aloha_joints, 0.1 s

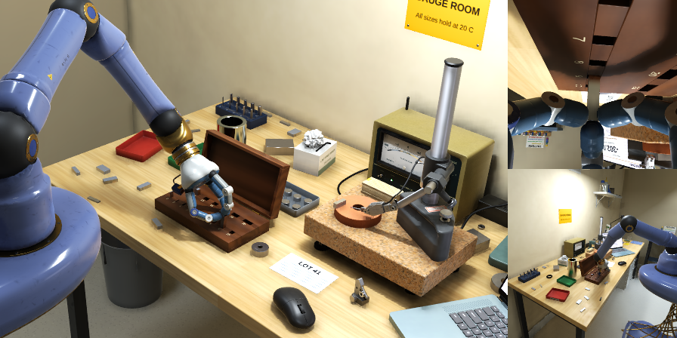R joints -37 64 -26 97 -32 43 72, 521 -51 58, 4 -74 -67, 91 -26 33, 6, tips 0 -12 132, 10 8 133, -7 4 130. Torso joints 573. Base. Camera -435 -1043 942, 63 60 -48, 70 -71 3
[-0.637, 1.120, -0.460, 1.688, -0.557, 0.754, 1.261, 0.04, 0.000, -0.012, 0.132, 0.010, 0.008, 0.133, -0.007, 0.004, 0.130, 0.573, 0.000, 0.000, 0.000]

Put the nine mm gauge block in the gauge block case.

[-0.625, 1.110, -0.452, 1.696, -0.553, 0.733, 1.255, 0.00, 0.000, -0.010, 0.131, 0.007, 0.004, 0.130, -0.007, 0.004, 0.130, 0.573, 0.000, 0.000, 0.000]
